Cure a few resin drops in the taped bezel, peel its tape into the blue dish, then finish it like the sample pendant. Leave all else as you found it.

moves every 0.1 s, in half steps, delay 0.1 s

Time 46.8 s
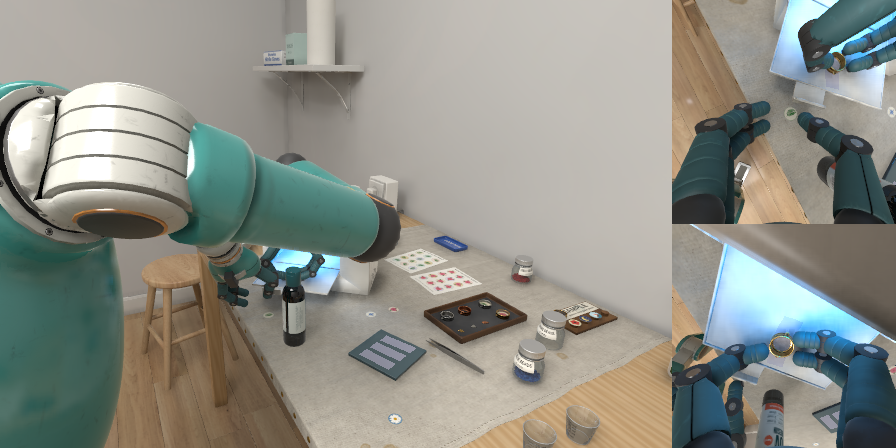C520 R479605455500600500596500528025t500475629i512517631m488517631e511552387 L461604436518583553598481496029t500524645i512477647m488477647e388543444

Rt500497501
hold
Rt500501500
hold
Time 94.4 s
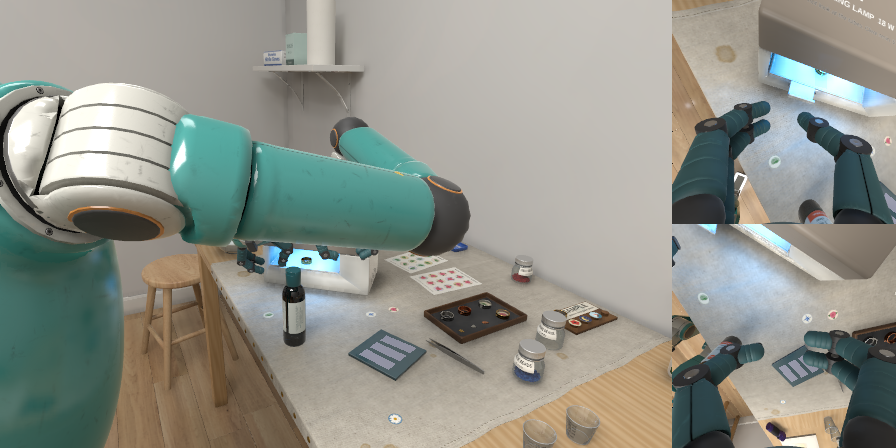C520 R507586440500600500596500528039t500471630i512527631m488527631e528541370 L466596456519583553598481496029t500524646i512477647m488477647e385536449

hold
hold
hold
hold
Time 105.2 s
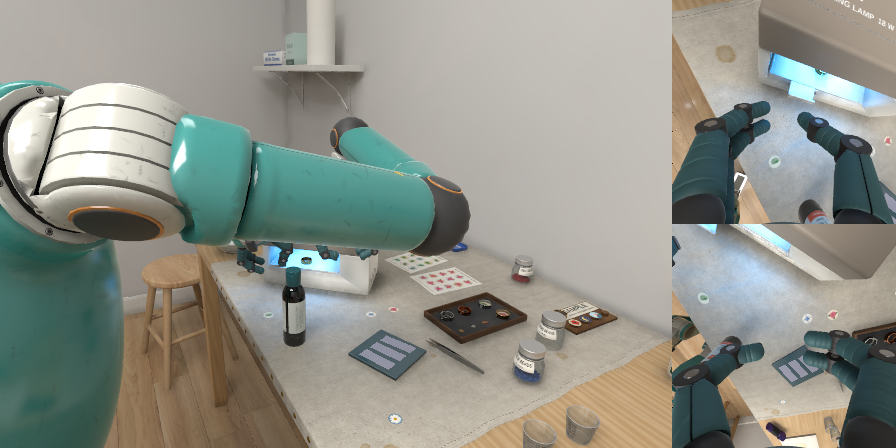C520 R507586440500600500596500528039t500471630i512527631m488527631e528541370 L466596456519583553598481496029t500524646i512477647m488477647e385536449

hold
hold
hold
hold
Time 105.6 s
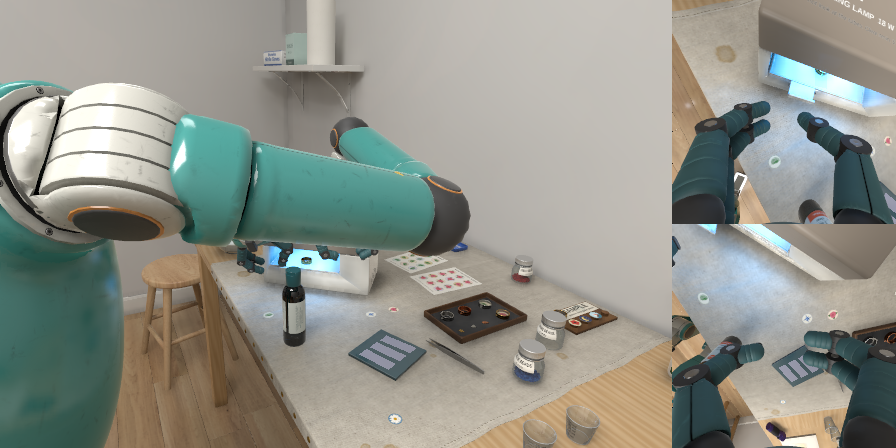C520 R507586440500600500596500528039t500471630i512527631m488527631e528541370 L466596456519583553598481496029t500524646i512477647m488477647e385536449

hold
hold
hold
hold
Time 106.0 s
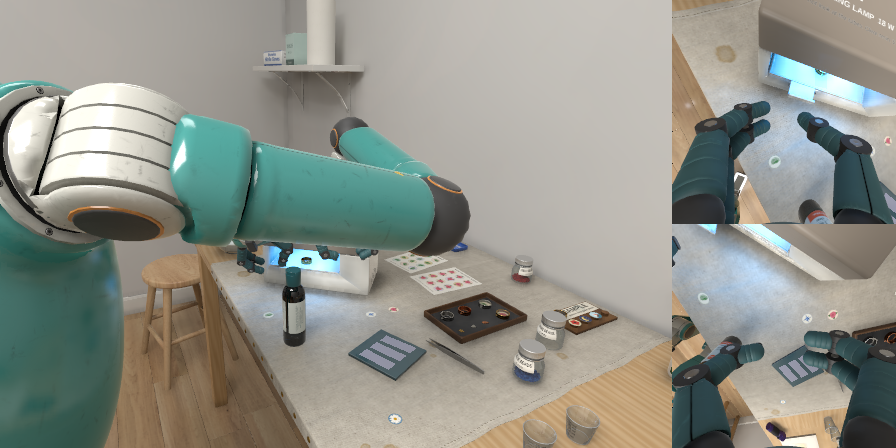C520 R507586440500600500596500528039t500471630i512527631m488527631e528541370 L466596456519583553598481496029t500524646i512477647m488477647e385536449

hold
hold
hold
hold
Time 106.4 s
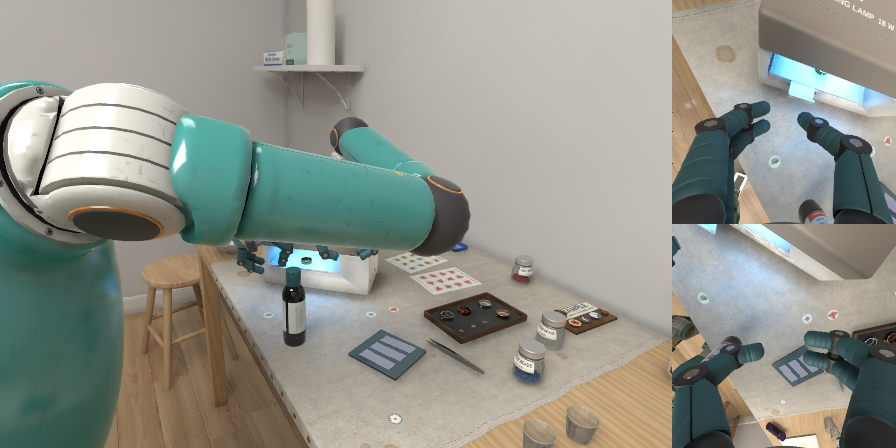C520 R507586440500600500596500528039t500471630i512527631m488527631e528541370 L466596456519583553598481496029t500524646i512477647m488477647e385536449

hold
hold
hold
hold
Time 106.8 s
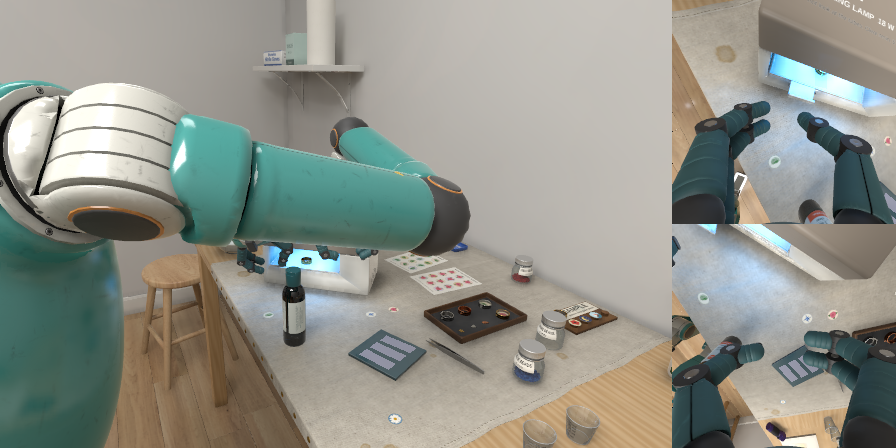C520 R507586440500600500596500528039t500471630i512527631m488527631e528541370 L466596456519583553598481496029t500524646i512477647m488477647e385536449

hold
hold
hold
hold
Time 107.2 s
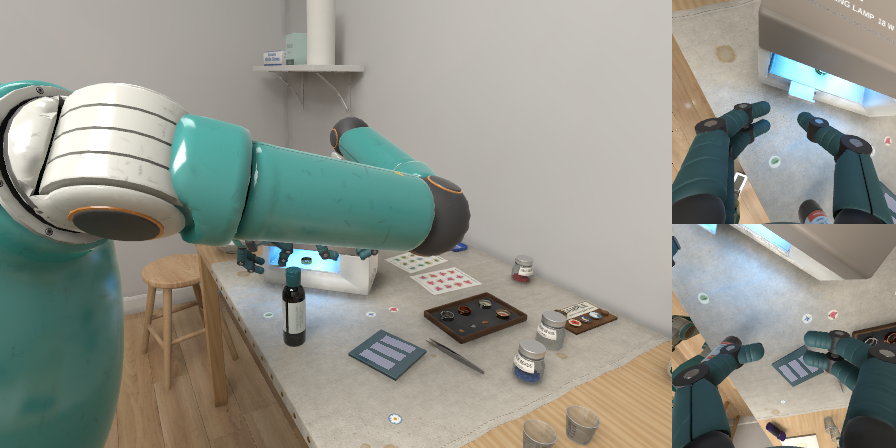C520 R507586440500600500596500528039t500471630i512527631m488527631e528541370 L466596456519583553598481496029t500524646i512477647m488477647e385536449

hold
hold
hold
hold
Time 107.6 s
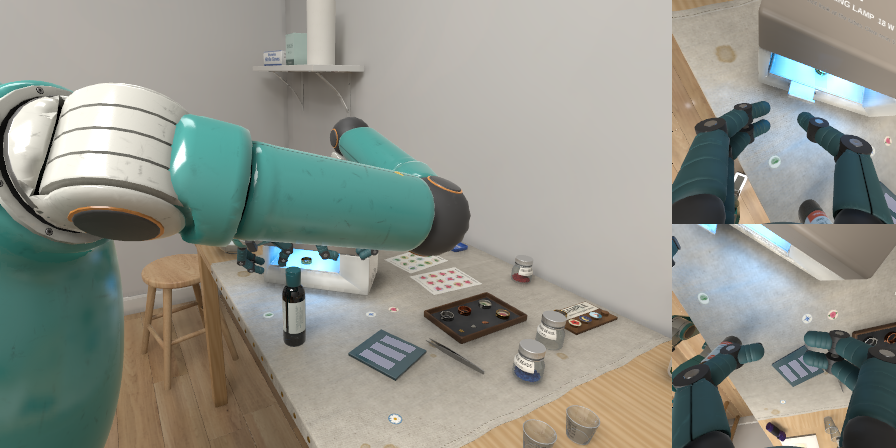C520 R507586440500600500596500528039t500471630i512527631m488527631e528541370 L466596456519583553598481496029t500524646i512477647m488477647e385536449

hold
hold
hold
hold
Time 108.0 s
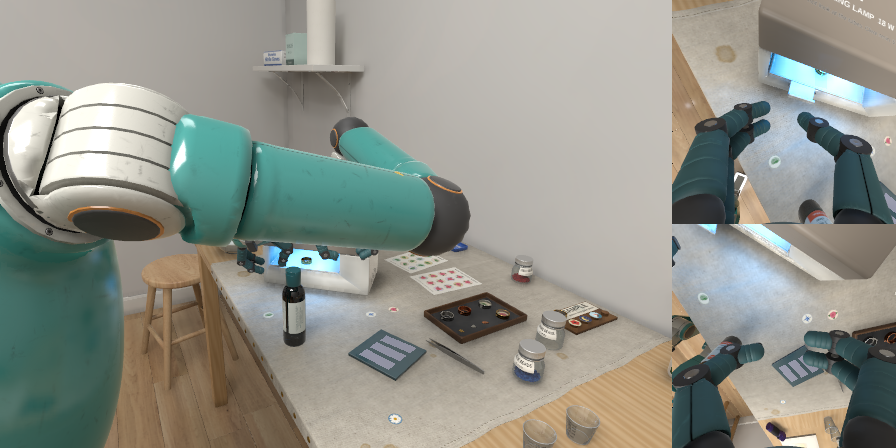C520 R507586440500600500596500528039t500471630i512527631m488527631e528541370 L466596456519583553598481496029t500524646i512477647m488477647e385536449

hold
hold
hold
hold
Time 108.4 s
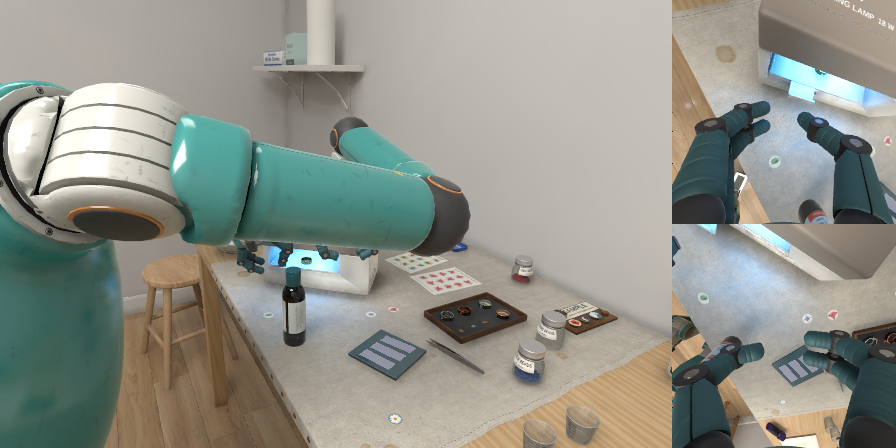C520 R507586440500600500596500528039t500471630i512527631m488527631e528541370 L466596456519583553598481496029t500524646i512477647m488477647e385536449

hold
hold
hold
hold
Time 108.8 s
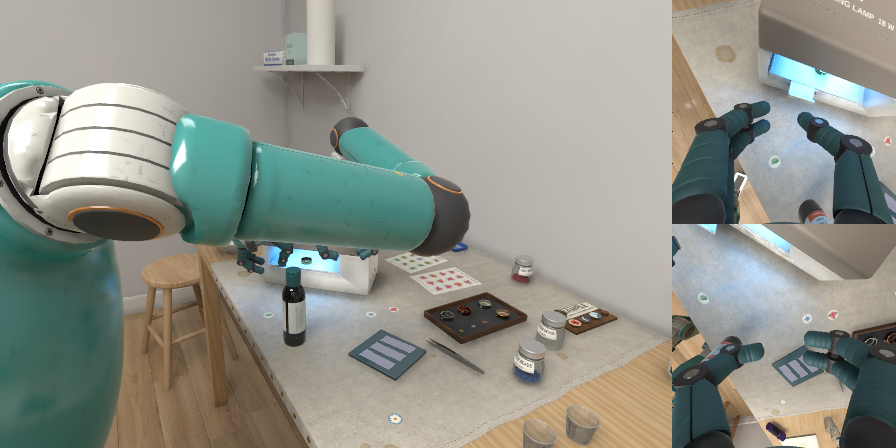C520 R507586440500600500596500528039t500471630i512527631m488527631e528541370 L466596456519583553598481496029t500524646i512477647m488477647e385536449

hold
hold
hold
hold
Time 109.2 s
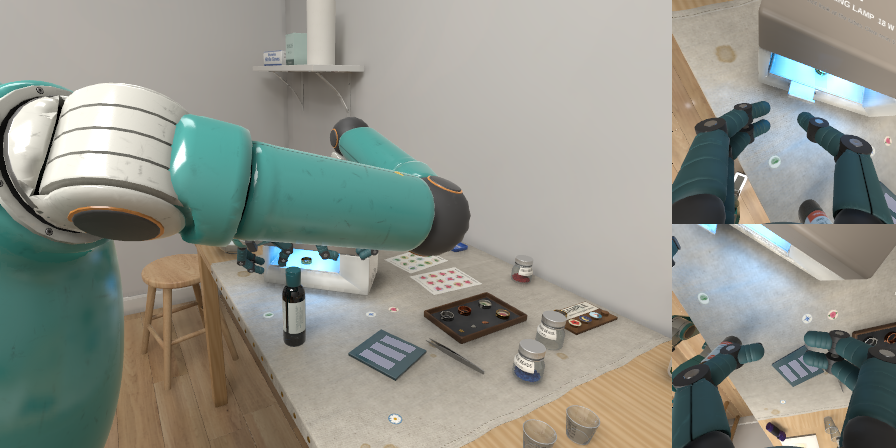C520 R507586440500600500596500528039t500471630i512527631m488527631e528541370 L466596456519583553598481496029t500524646i512477647m488477647e385536449

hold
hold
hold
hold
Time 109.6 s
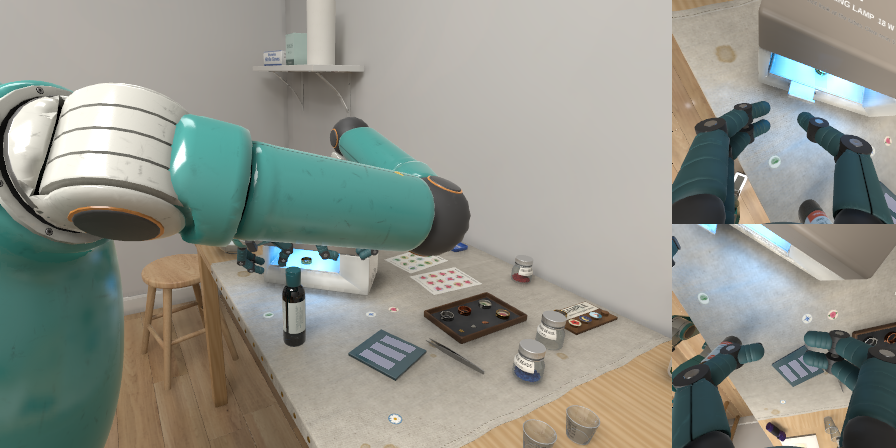C520 R507586440500600500596500528039t500471630i512527631m488527631e528541370 L466596456519583553598481496029t500524646i512477647m488477647e385536449

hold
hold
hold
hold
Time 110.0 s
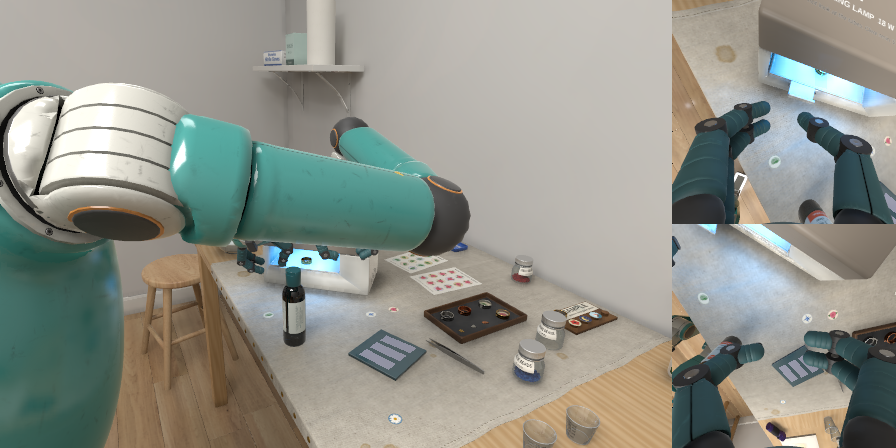C520 R507586440500600500596500528039t500471630i512527631m488527631e528541370 L466596456519583553598481496029t500524646i512477647m488477647e385536449

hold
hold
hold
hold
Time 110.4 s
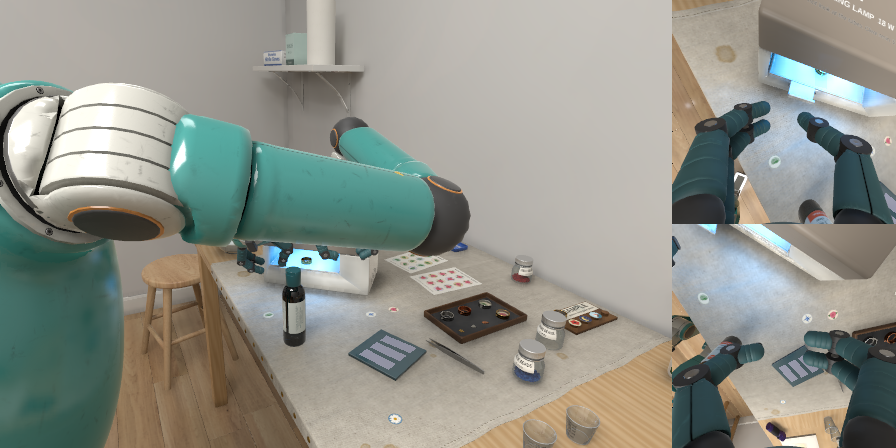C520 R507586440500600500596500528039t500471630i512527631m488527631e528541370 L466596456519583553598481496029t500524646i512477647m488477647e385536449

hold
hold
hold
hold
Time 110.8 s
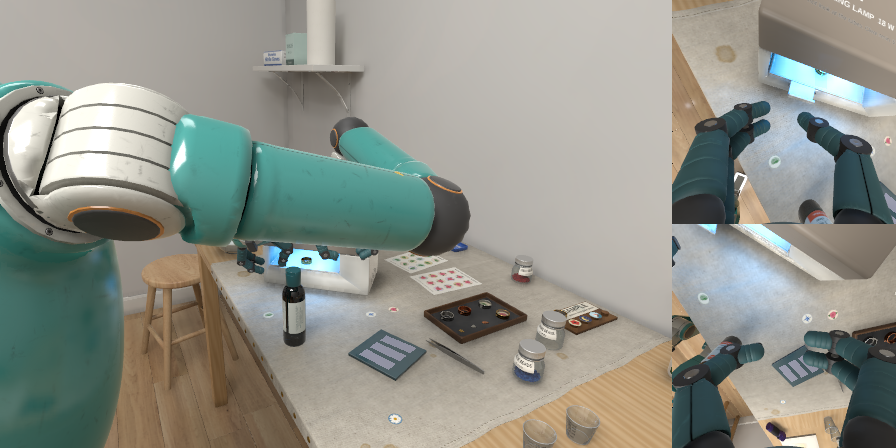C520 R507586440500600500596500528039t500471630i512527631m488527631e528541370 L466596456519583553598481496029t500524646i512477647m488477647e385536449

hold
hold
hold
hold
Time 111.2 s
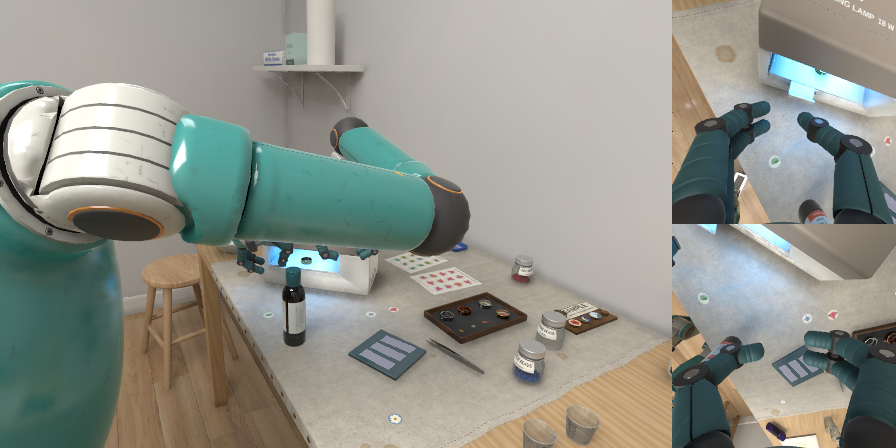C520 R507586440500600500596500528039t500471630i512527631m488527631e528541370 L466596456519583553598481496029t500524646i512477647m488477647e385536449

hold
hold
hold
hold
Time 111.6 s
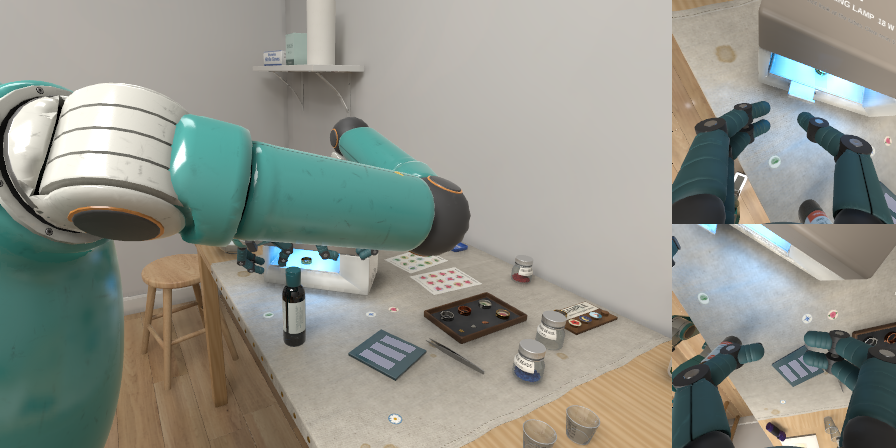C520 R507586440500600500596500528039t500471630i512527631m488527631e528541370 L466596456519583553598481496029t500524646i512477647m488477647e385536449

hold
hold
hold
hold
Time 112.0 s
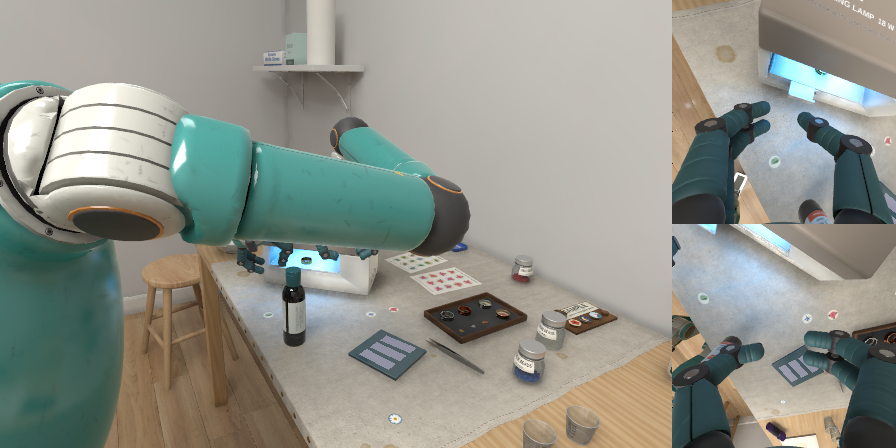C520 R507586440500600500596500528039t500471630i512527631m488527631e528541370 L466596456519583553598481496029t500524646i512477647m488477647e385536449

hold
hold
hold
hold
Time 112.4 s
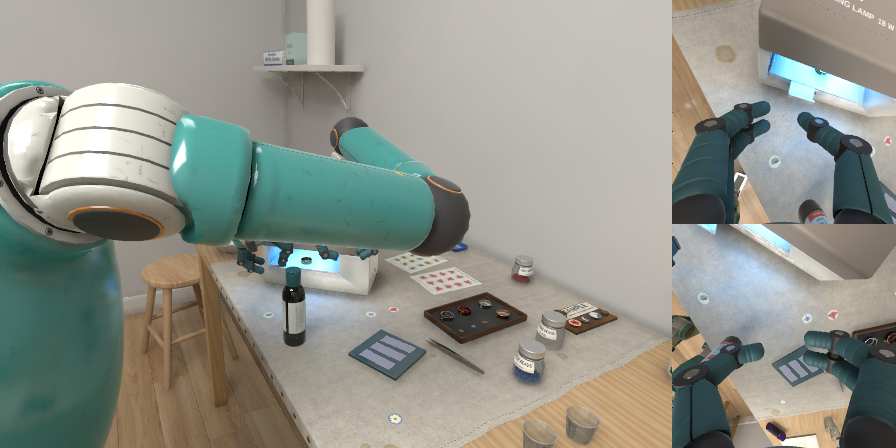C520 R507586440500600500596500528039t500471630i512527631m488527631e528541370 L466596456519583553598481496029t500524646i512477647m488477647e385536449

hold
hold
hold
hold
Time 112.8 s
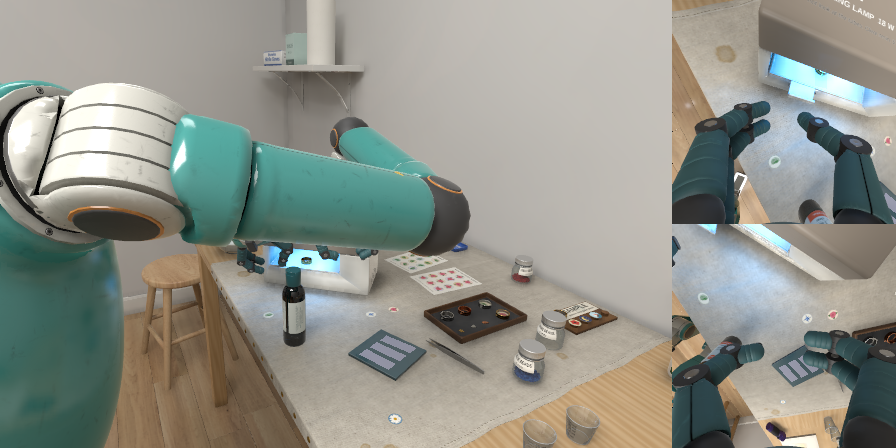C520 R507586440500600500596500528039t500471630i512527631m488527631e528541370 L466596456519583553598481496029t500524646i512477647m488477647e385536449

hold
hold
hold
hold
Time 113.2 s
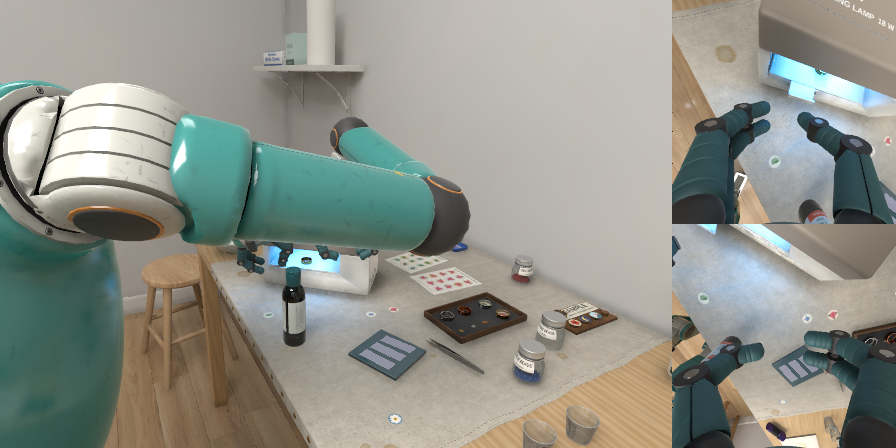C520 R507586440500600500596500528039t500471630i512527631m488527631e528541370 L466596456519583553598481496029t500524646i512477647m488477647e385536449

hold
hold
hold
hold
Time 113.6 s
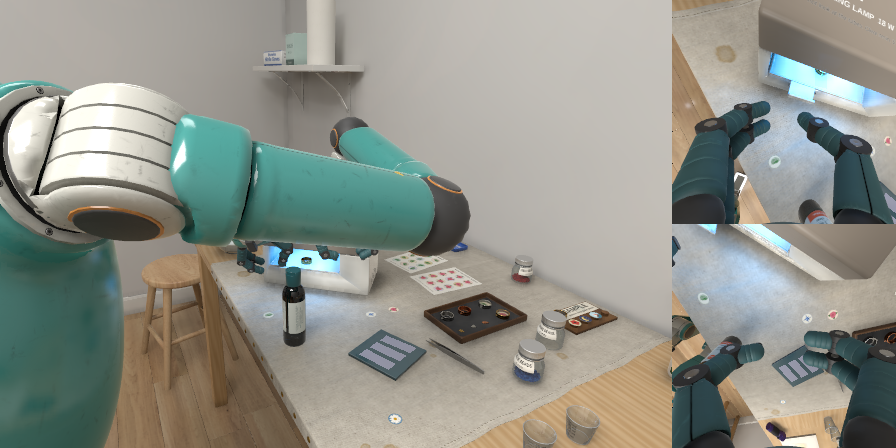C520 R507586440500600500596500528039t500471630i512527631m488527631e528541370 L466596456519583553598481496029t500524646i512477647m488477647e385536449

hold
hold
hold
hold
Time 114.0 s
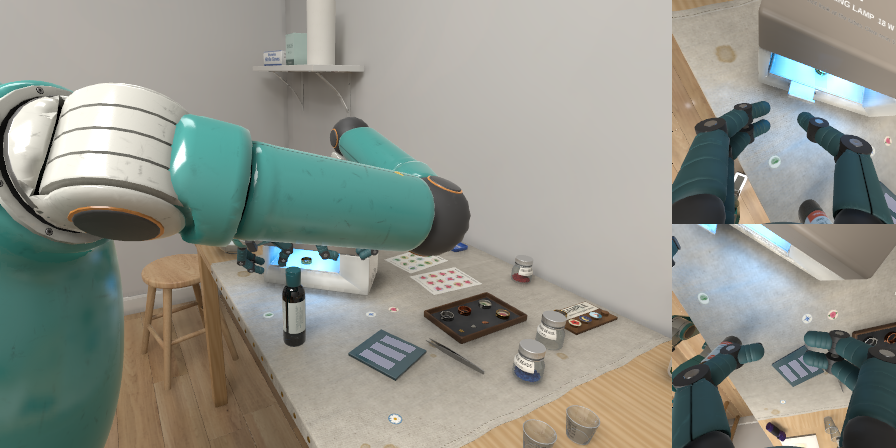C520 R507586440500600500596500528039t500471630i512527631m488527631e528541370 L466596456519583553598481496029t500524646i512477647m488477647e385536449

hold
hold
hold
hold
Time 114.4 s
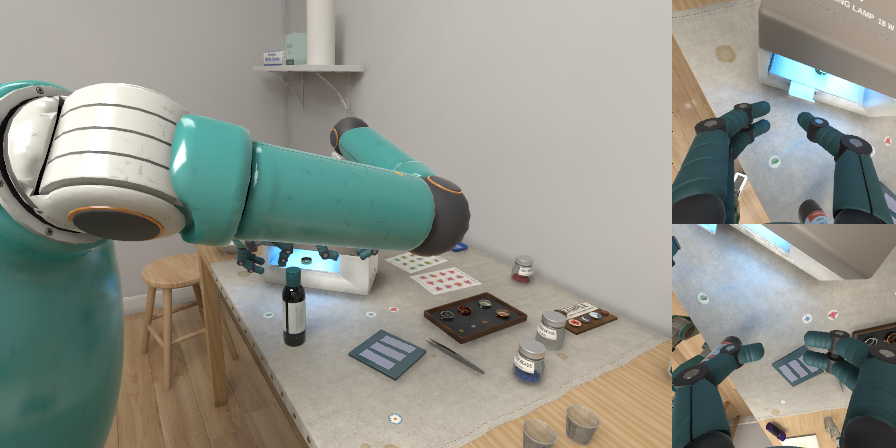C520 R507586440500600500596500528039t500471630i512527631m488527631e528541370 L466596456519583553598481496029t500524646i512477647m488477647e385536449

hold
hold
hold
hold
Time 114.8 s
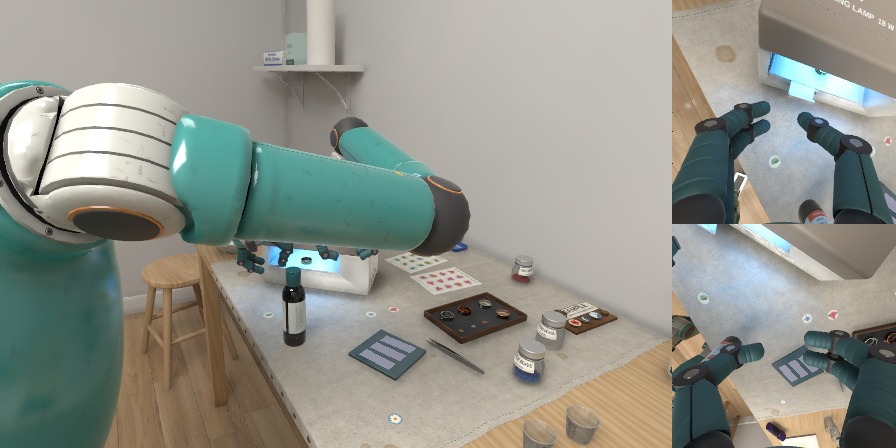C520 R507586440500600500596500528039t500471630i512527631m488527631e528541370 L466596456519583553598481496029t500524646i512477647m488477647e385536449

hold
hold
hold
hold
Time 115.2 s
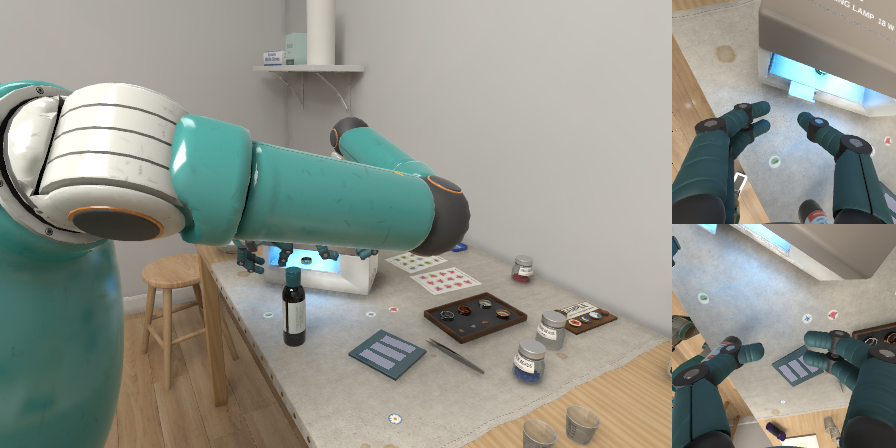C520 R507586440500600500596500528039t500471630i512527631m488527631e528541370 L466596456519583553598481496029t500524646i512477647m488477647e385536449

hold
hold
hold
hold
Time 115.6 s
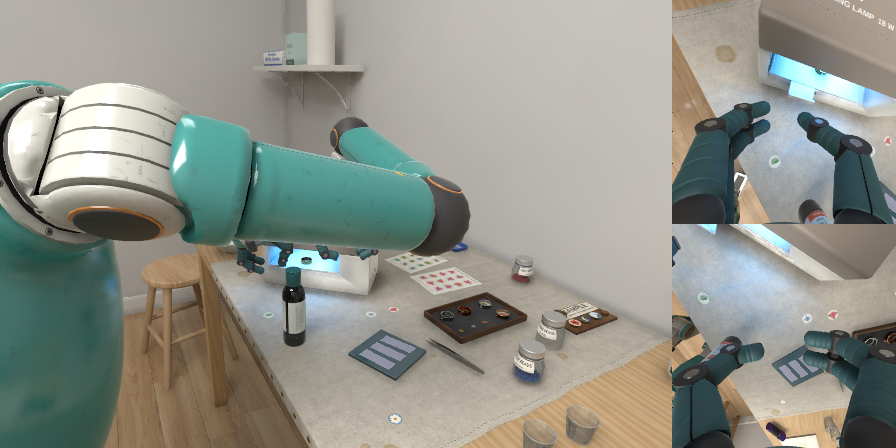C520 R507586440500600500596500528039t500471630i512527631m488527631e528541370 L466596456519583553598481496029t500524646i512477647m488477647e385536449

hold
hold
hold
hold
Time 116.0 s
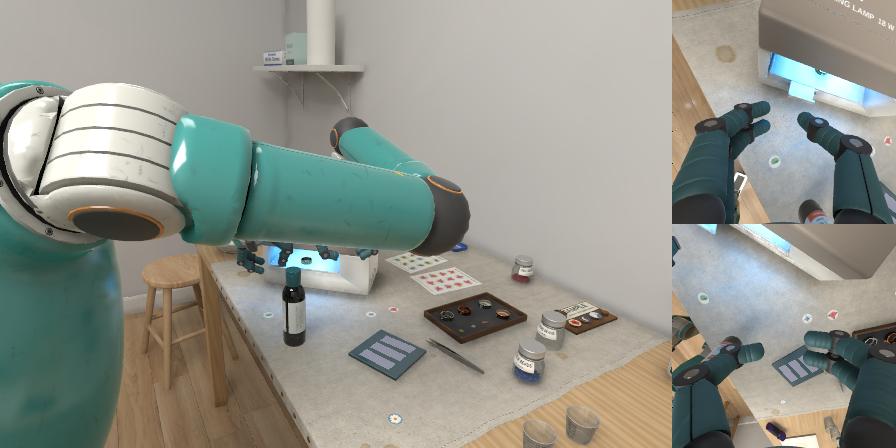C520 R507586440500600500596500528039t500471630i512527631m488527631e528541370 L466596456519583553598481496029t500524646i512477647m488477647e385536449

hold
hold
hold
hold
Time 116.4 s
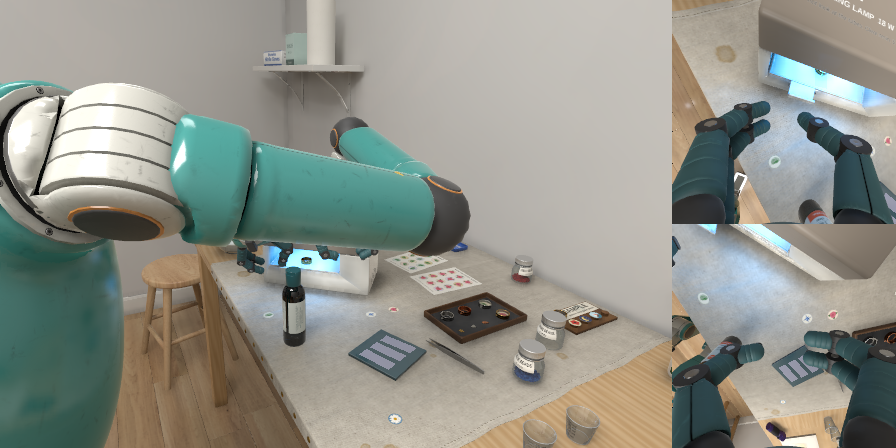C520 R507586440500600500596500528039t500471630i512527631m488527631e528541370 L466596456519583553598481496029t500524646i512477647m488477647e385536449

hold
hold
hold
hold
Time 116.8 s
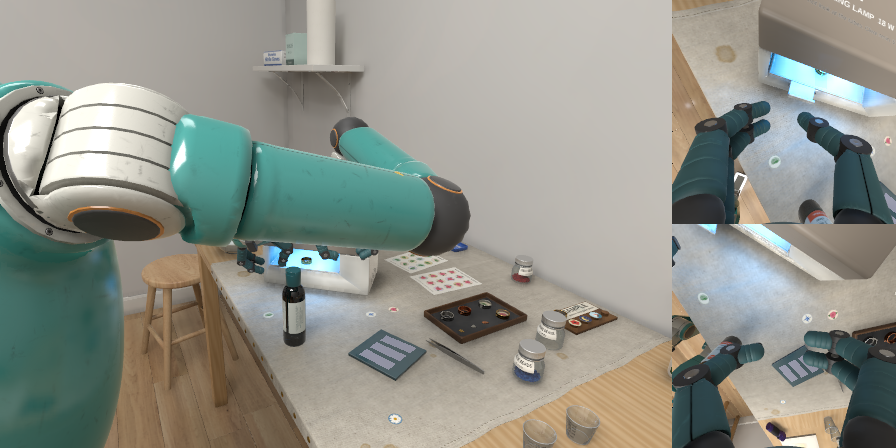C520 R507586440500600500596500528039t500471630i512527631m488527631e528541370 L466596456519583553598481496029t500524646i512477647m488477647e385536449

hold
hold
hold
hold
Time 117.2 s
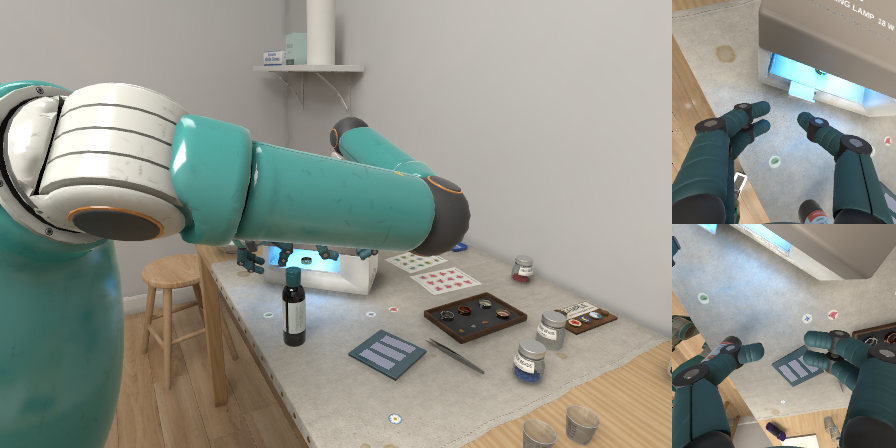C520 R507586440500600500596500528039t500471630i512527631m488527631e528541370 L466596456519583553598481496029t500524646i512477647m488477647e385536449

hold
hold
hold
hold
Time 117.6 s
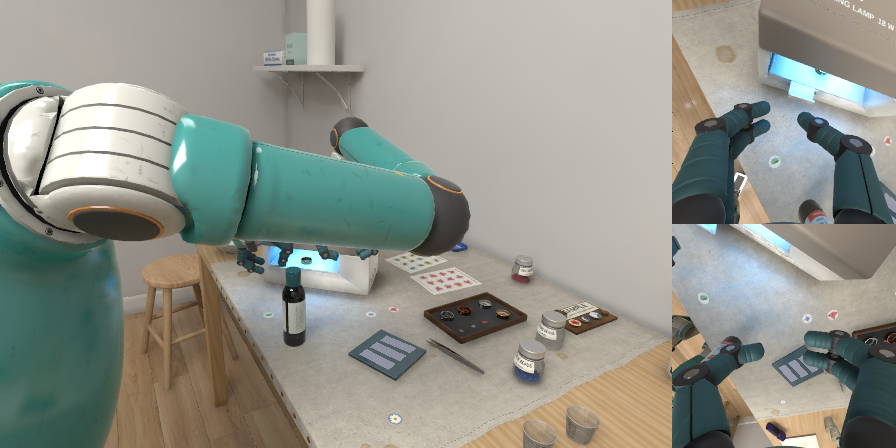C520 R507586440500600500596500528039t500471630i512527631m488527631e528541370 L466596456519583553598481496029t500524646i512477647m488477647e385536449

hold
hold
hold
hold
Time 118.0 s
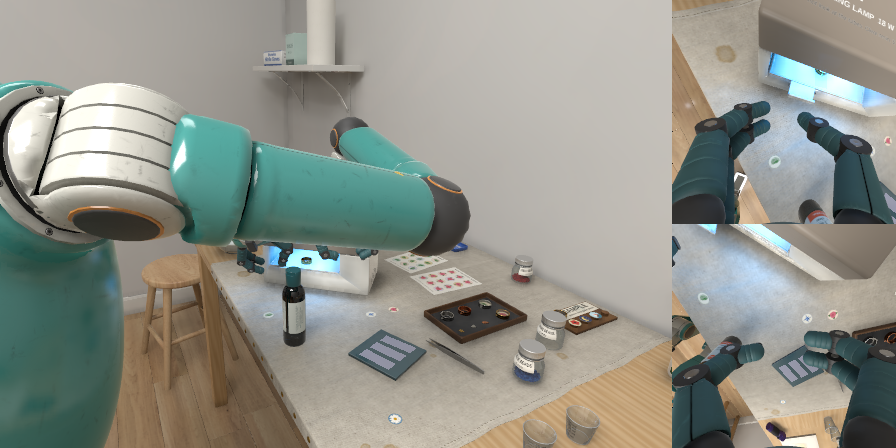C520 R507586440500600500596500528039t500471630i512527631m488527631e528541370 L466596456519583553598481496029t500524646i512477647m488477647e385536449

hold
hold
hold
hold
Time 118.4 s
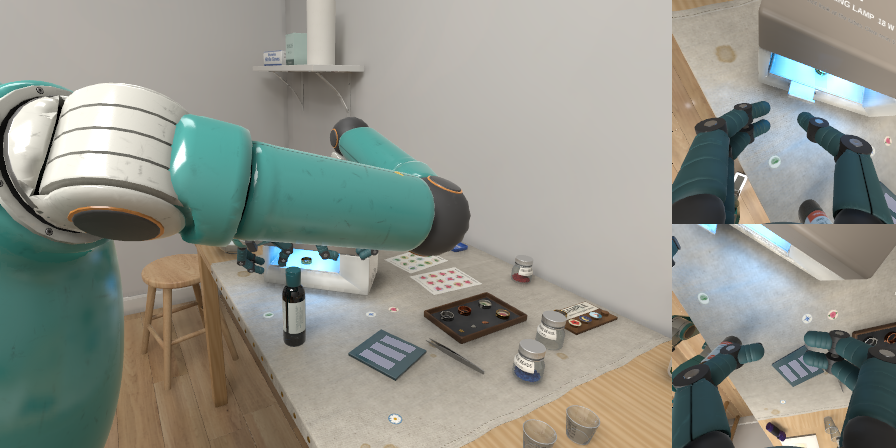C520 R507586440500600500596500528039t500471630i512527631m488527631e528541370 L466596456519583553598481496029t500524646i512477647m488477647e385536449

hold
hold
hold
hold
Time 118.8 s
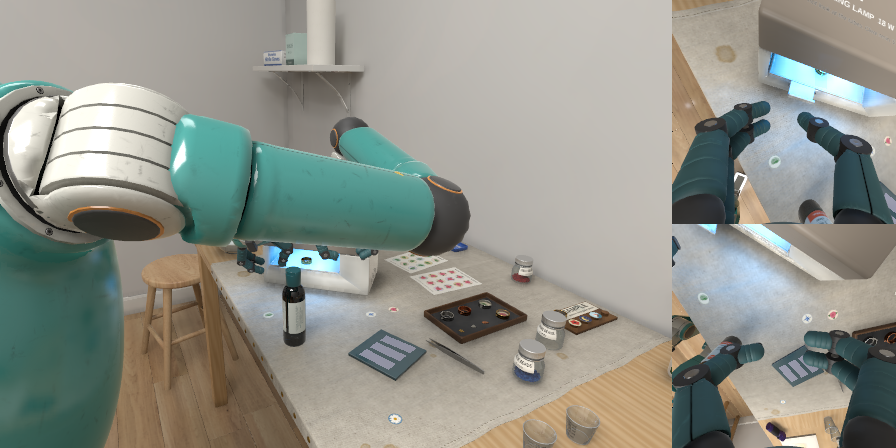C520 R507586440500600500596500528039t500471630i512527631m488527631e528541370 L466596456519583553598481496029t500524646i512477647m488477647e385536449

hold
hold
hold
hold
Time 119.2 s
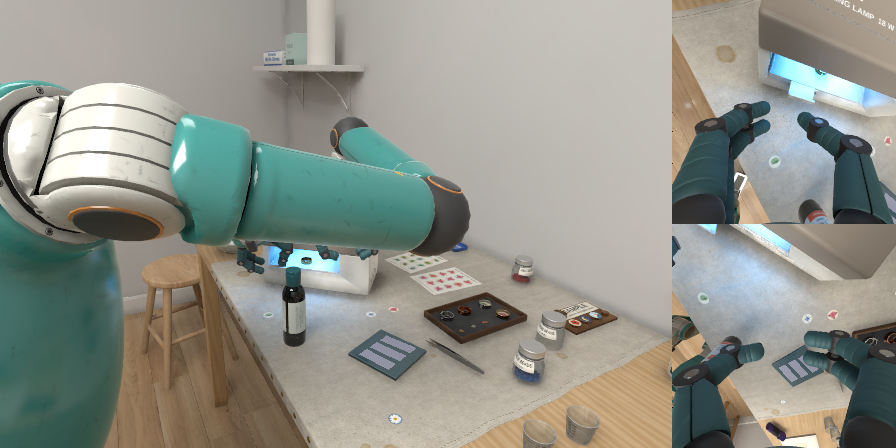C520 R507586440500600500596500528039t500471630i512527631m488527631e528541370 L466596456519583553598481496029t500524646i512477647m488477647e385536449

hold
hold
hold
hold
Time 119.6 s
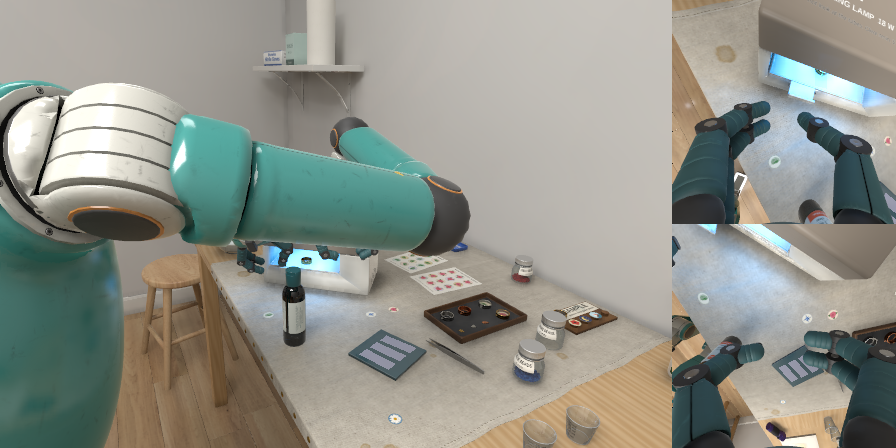C520 R507586440500600500596500528039t500471630i512527631m488527631e528541370 L466596456519583553598481496029t500524646i512477647m488477647e385536449

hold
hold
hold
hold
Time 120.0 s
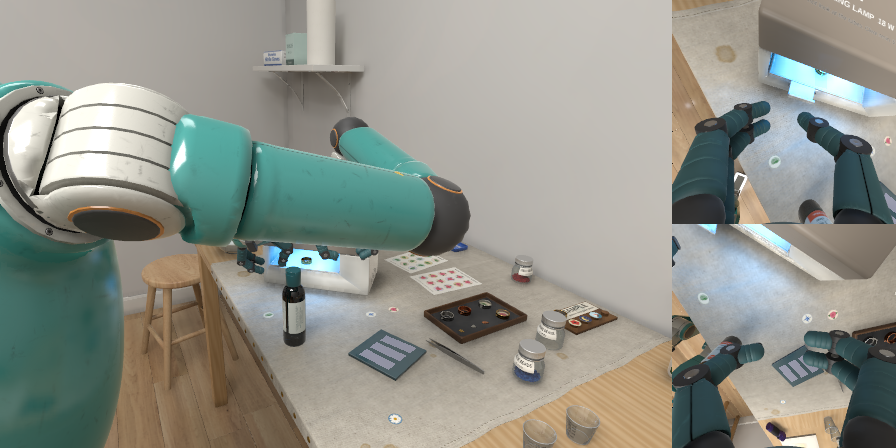C520 R507586440500600500596500528039t500471630i512527631m488527631e528541370 L466596456519583553598481496029t500524646i512477647m488477647e385536449

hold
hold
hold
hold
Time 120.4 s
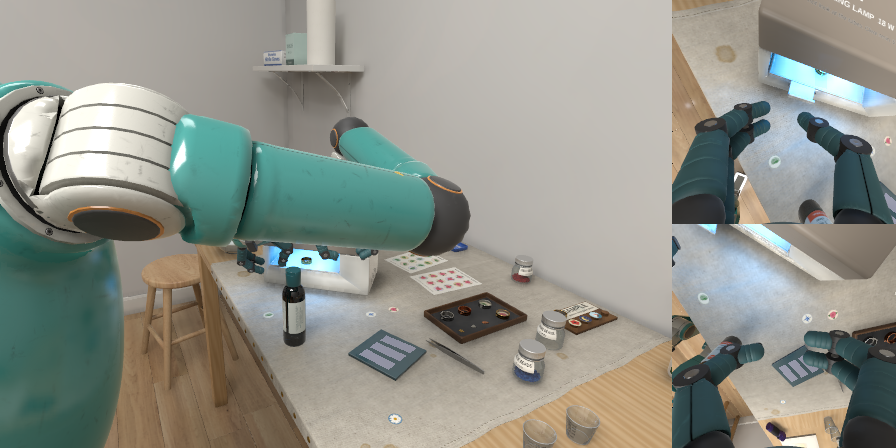C520 R507586440500600500596500528039t500471630i512527631m488527631e528541370 L466596456519583553598481496029t500524646i512477647m488477647e385536449

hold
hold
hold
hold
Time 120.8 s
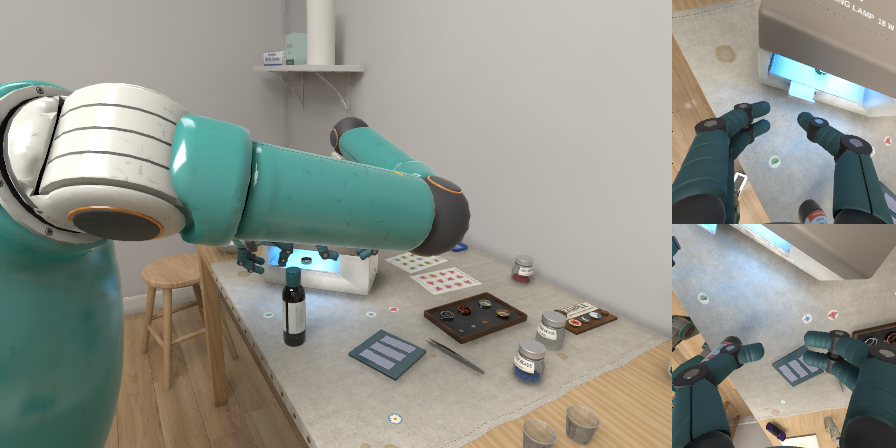C520 R507586440500600500596500528039t500471630i512527631m488527631e528541370 L466596456519583553598481496029t500524646i512477647m488477647e385536449

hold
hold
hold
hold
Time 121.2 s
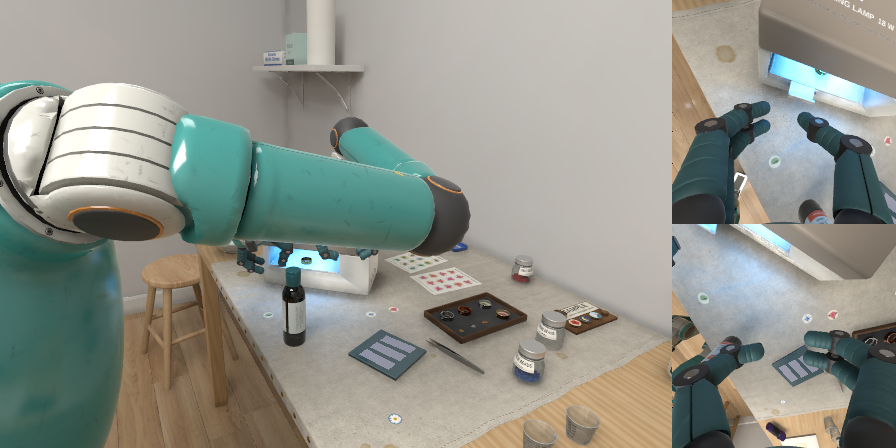C520 R507586440500600500596500528039t500471630i512527631m488527631e528541370 L466596456519583553598481496029t500524646i512477647m488477647e385536449

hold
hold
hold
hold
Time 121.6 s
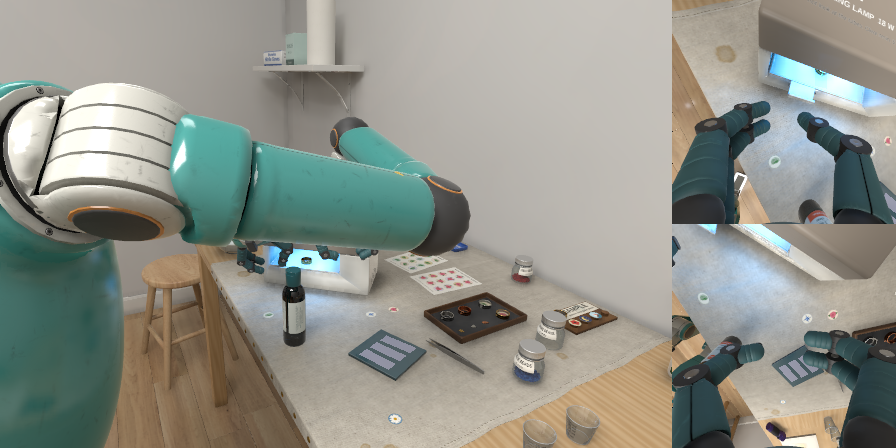C520 R507586440500600500596500528039t500471630i512527631m488527631e528541370 L466596456519583553598481496029t500524646i512477647m488477647e385536449

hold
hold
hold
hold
